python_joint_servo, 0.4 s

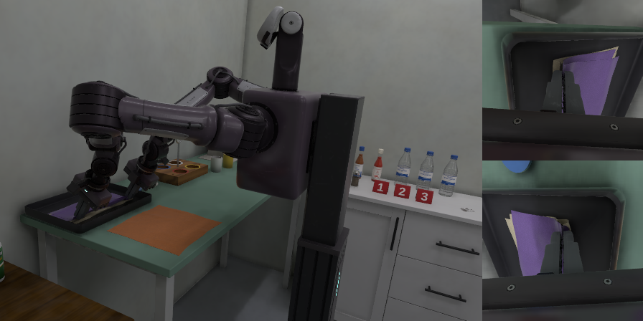R joints 109 -3 -126 88 -55 -11 91, 562 38 33, 50 0 -87, -87 -1 -50, 2. L joints 106 55 -124 109 -49 -21 49, 561 252 34, 50 0 -87, 87 1 50, 2. Torso joints 712. Base. Camera -256 950 489, 39 -88 -25, -90 -43 8
right.servo_j([1.897, -0.044, -2.191, 1.540, -0.955, -0.185, 1.583])
right.gripper.move(0.002)
left.servo_j([1.852, 0.958, -2.156, 1.903, -0.847, -0.372, 0.861])
left.gripper.move(0.002)
torso.move(0.712)
base.move(0.000, 0.000, 0.000)

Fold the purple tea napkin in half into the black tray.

right.servo_j([1.903, -0.032, -2.185, 1.550, -0.953, -0.181, 1.581])
right.gripper.move(0.014)
left.servo_j([1.859, 0.955, -2.155, 1.909, -0.859, -0.370, 0.861])
left.gripper.move(0.015)
